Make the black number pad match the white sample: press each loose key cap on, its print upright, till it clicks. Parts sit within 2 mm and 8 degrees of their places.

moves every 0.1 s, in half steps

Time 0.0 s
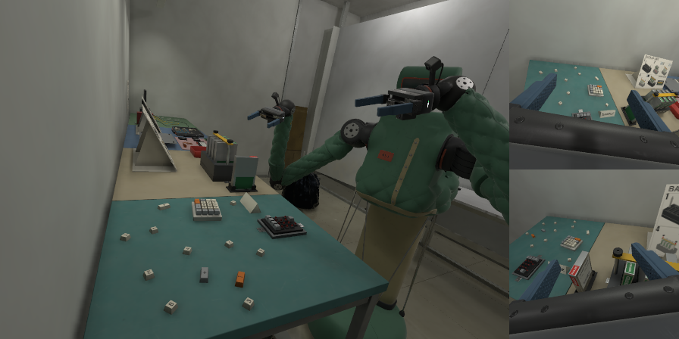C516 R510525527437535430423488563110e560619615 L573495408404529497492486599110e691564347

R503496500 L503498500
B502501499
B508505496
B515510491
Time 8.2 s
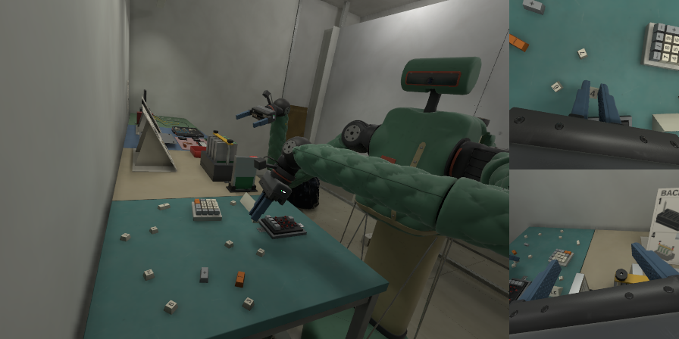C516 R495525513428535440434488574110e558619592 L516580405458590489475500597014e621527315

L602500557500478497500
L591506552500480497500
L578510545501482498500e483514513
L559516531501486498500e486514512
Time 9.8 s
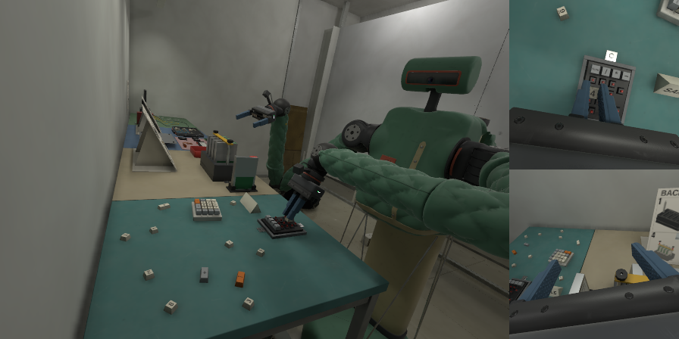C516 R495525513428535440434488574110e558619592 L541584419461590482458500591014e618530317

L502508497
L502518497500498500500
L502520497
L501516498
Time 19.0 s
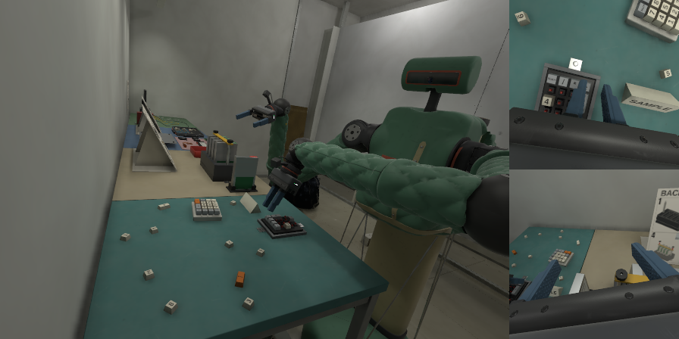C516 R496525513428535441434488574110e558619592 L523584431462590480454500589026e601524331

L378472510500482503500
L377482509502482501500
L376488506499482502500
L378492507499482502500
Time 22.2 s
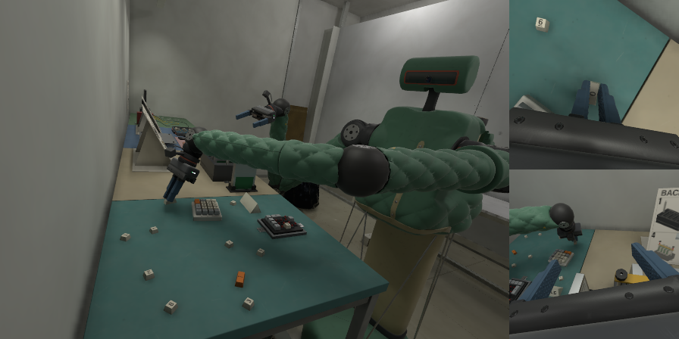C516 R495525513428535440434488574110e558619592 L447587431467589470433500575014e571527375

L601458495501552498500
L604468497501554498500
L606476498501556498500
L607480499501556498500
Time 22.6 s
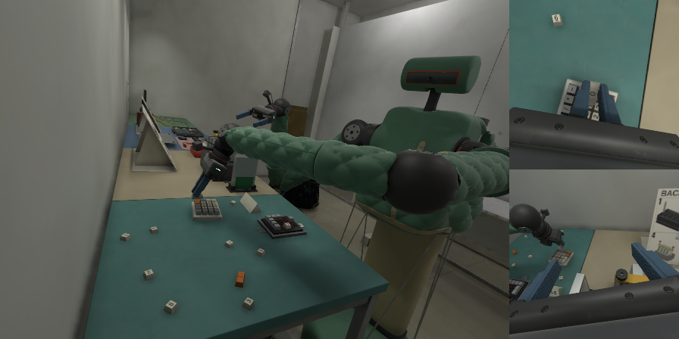C516 R496525513428535440434488574110e558619592 L469580430457589486468500595014e584523351

L610484499501558498500
L610486499501558498500
L610490496501556498500e565504429
L611494497501556498500e566504434
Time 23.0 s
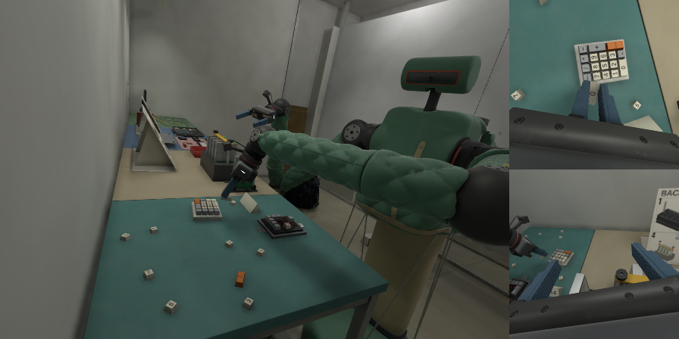C516 R495525513428535440434488574110e558619592 L493577429455589505511500599014e600523332

L610494499501558498500
L610496499500558497500
L614500497498558499500
L611504497500558500500
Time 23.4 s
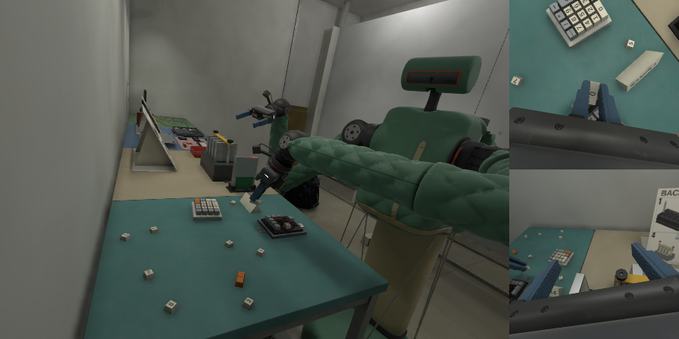C516 R495525513428535440434488574110e559619592 L517577429462590522552501586014e616524318

L611506497501558498500e564514457
L610510496501556498500e565516459
L602514496501552498500e555520469
L590520496501544498500
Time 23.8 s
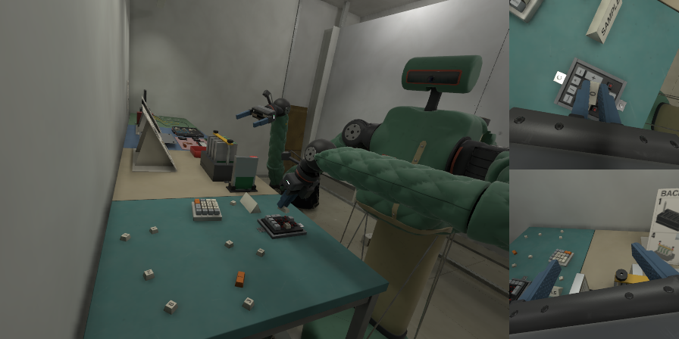C516 R496525513428535440434488574110e559619592 L540579429474590536581501558014e630526309

L567528497501534498500
L540526500501522498500
L520516500
L507504500
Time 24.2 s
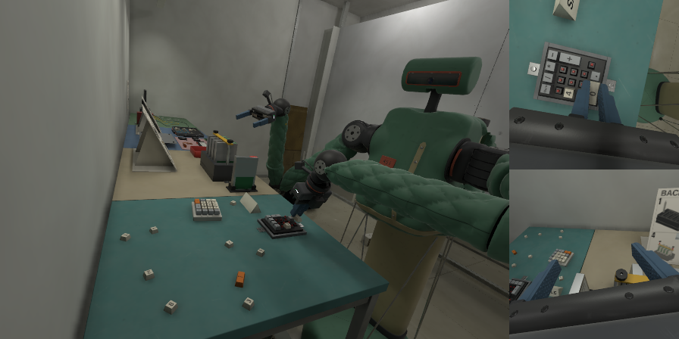C516 R495525513428535440434488574110e558619592 L549585428481590540590500543014e636531306

hold
hold
L503508500
L503516500
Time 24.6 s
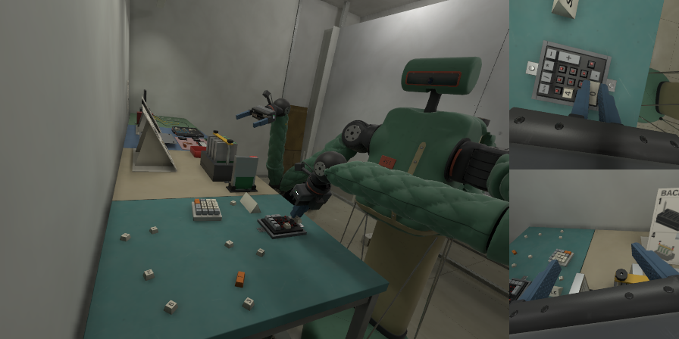C516 R495525513428535440434488574110e558619592 L550586428481590540590500543014e636531306

L503516500
L503512500
L503512500
L503510500
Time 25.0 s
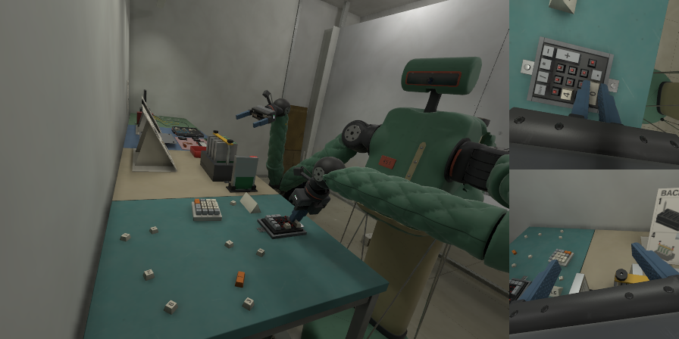C516 R495525513428535440434488574110e558619592 L550589428481590540590500543014e636534306

L503508500
L502514501
L502514501498500499500
hold
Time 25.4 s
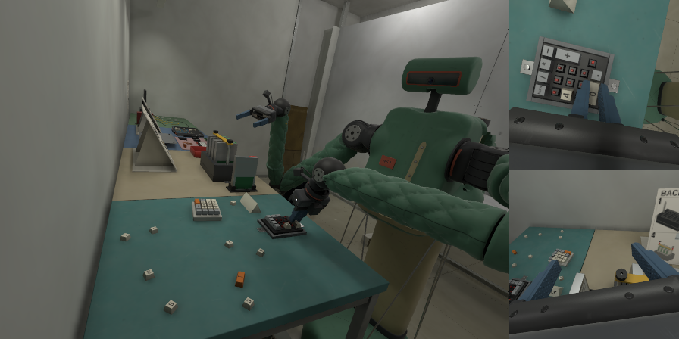C516 R496525513428535440434488574110e558619592 L550590428481590540590500543015e636534306

hold
L503504500
L503498500500500500510
L503496500500500500506
hold
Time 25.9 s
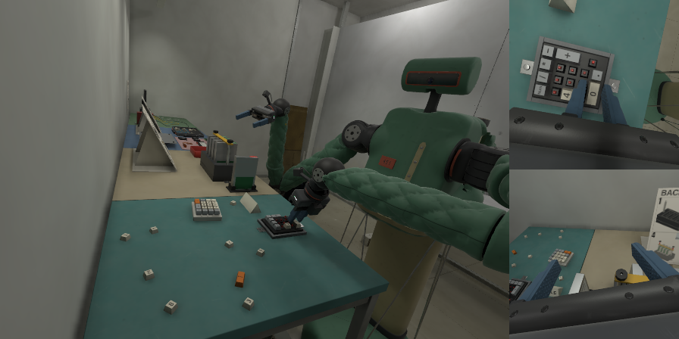C516 R495525513428535440434488574110e558619592 L549590428481590540590500543025e636534306

hold
hold
hold
L500494500
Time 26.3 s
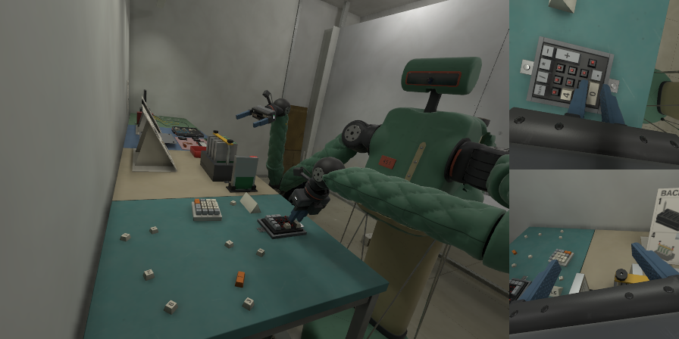C516 R495525513428535440434488574110e558619592 L550590428481590540590500543021e636534306

L485478494e488484506
L463462486500496500505
L430458473500492500500
L401464462500490500500
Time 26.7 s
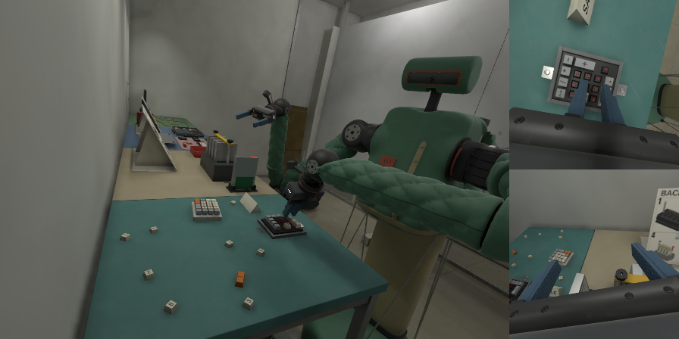C516 R496525513428535441434488574110e559619592 L541584425480590539589500545026e633530308

L385472458500488500500
L380480457499488502500e449492529
L380486457500488503500e450496530
L379488456500486503500e443502537
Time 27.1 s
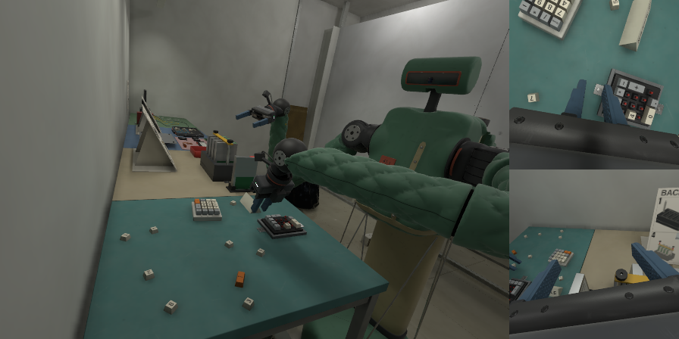C516 R495525513428535441434488574110e559619592 L514580416477590538585500553026e623528313

Re500502497 L379494456499486502500e439506542
L380500457499488502500e440512545
L378498457500488503500e435510551
L384504459499486502500e434514556
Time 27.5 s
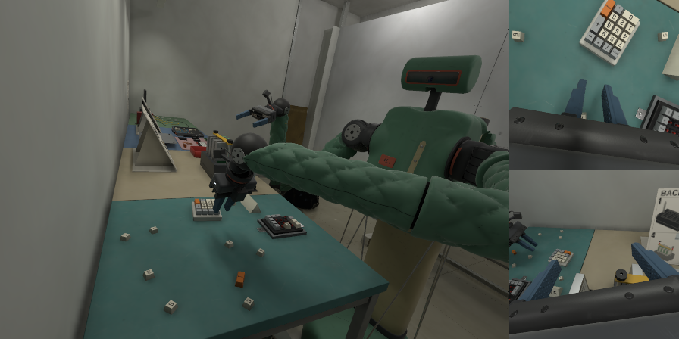C516 R495525513428535441434488574110e559619592 L487579406474590536580499560026e611528322

L379506458499486502500e427514566
L378510460499486502500e423516575
L389516465499488502500e426514577
L401520472498490503500e433520577
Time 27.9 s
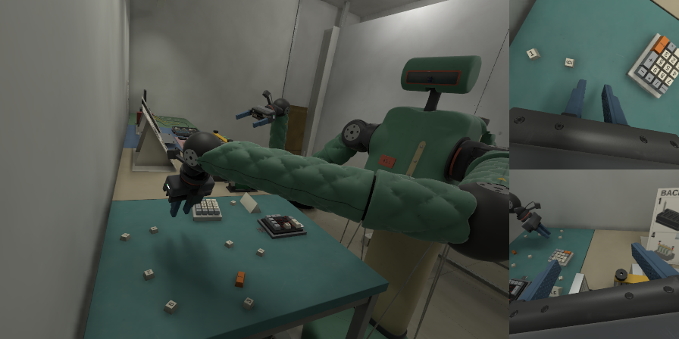C516 R495525513428535441434488574110e558619592 L461582398471590533574499568026e596530336

L429522482499492504500e444524566
L458522494
L482512497
L496500499499498502500
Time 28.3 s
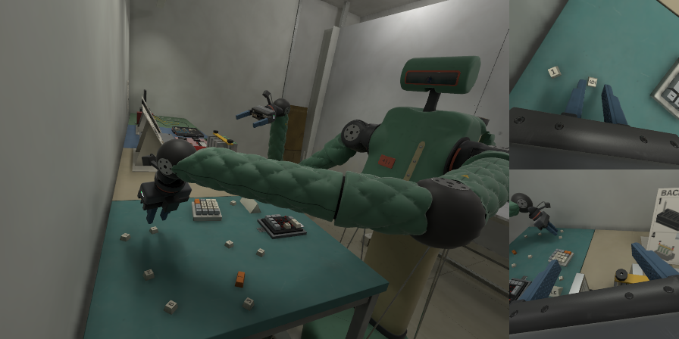C516 R495525513428535440434488574110e558619592 L449587396469589532571500570026e589533344

hold
hold
L498510506
L492522511
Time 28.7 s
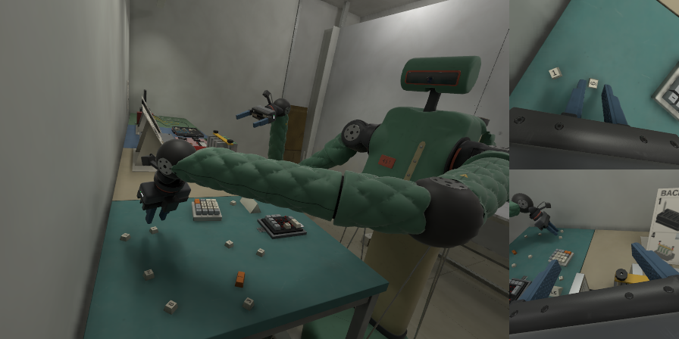C516 R496525513428535441434488574110e558619592 L448588396468589532571500571026e588533345

L491526513
L493522510
L497516508
L500510503
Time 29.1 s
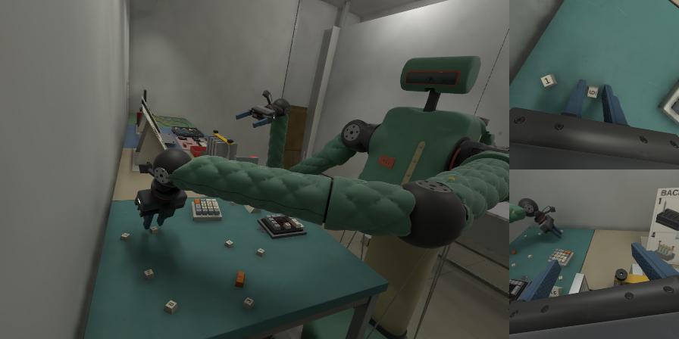C516 R495525513428535440434488574110e558619592 L446594399469590532571500571026e586536348

hold
L503500500500500500485
hold
hold
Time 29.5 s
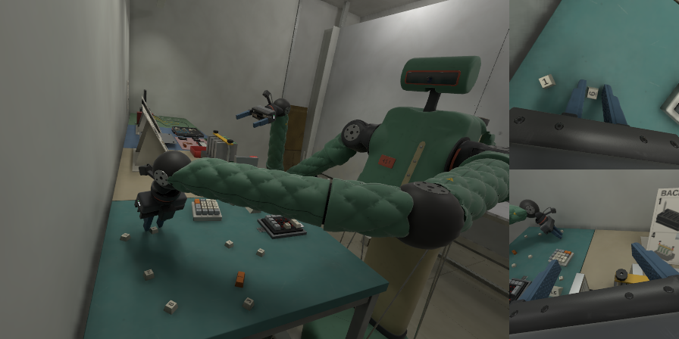C516 R495525513428535440434488574110e558619592 L446595399469590532571500571016e586537349

hold
L506492499
L518476503
L537458510500504500500
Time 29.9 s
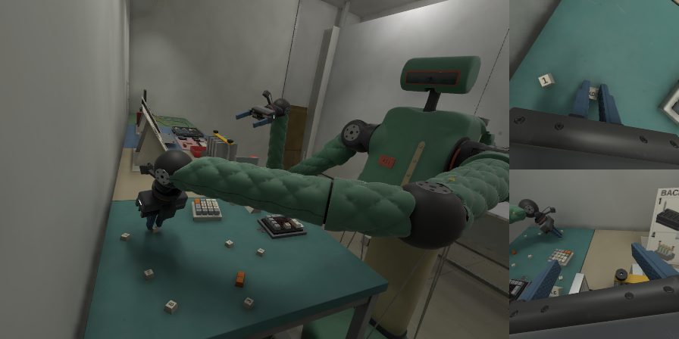C516 R495525513428535440434488574110e558619592 L447593399469590531571500571015e587536347

L568452523500508500500
L595456533500510500500
L608466535500512500500
L613472539501514498500
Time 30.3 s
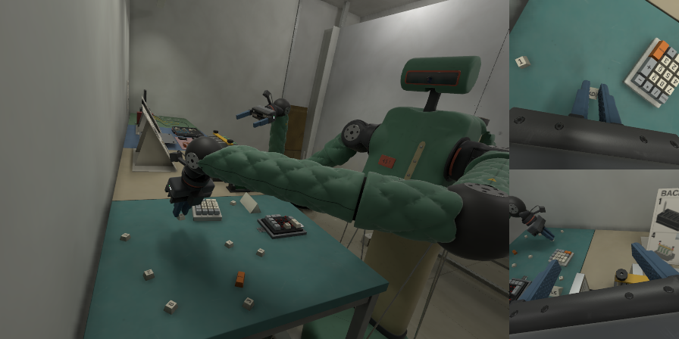C516 R496525513428535440434488574110e558619592 L465584405470590533575501566015e598531334

L616478541501514498500
L615484540501512498500
L619488540501514498500e543498462
L618490539501514498500e544498463
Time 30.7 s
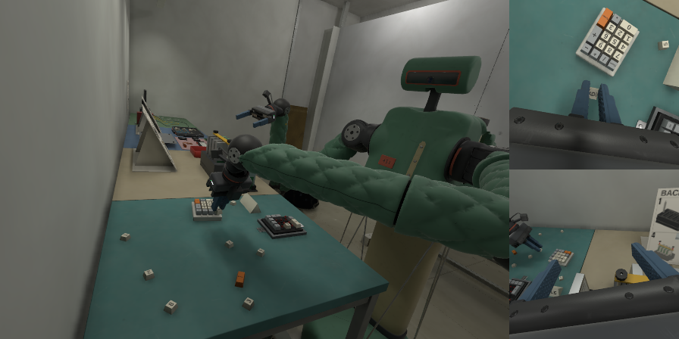C516 R495525513428535440434488574110e559619592 L490581414473590535581501558015e610529323

L619492540501514498500e541502468
L618496539501514498500e539502471
L621498542501514498500
L616502541501512498500
